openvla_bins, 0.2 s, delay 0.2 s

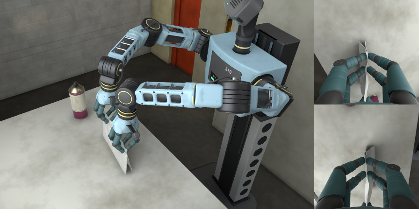R -192 50 1115, -15 81 56, 88 -15 45, 0, tips 19 -9 129, 19 6 128, -19 8 129, -19 -8 129. L -117 142 998, -15 81 56, -88 15 -45, 0, tips 19 9 130, 19 -6 128, -19 -8 130, -19 8 130. Camera 847, 3 -78 -62

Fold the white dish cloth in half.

136 136 140 121 119 139 0 128 128 128 128 128 128 128 128 128 128 128 128 136 136 139 121 117 140 1 128 128 128 128 129 128 128 128 128 128 128 128
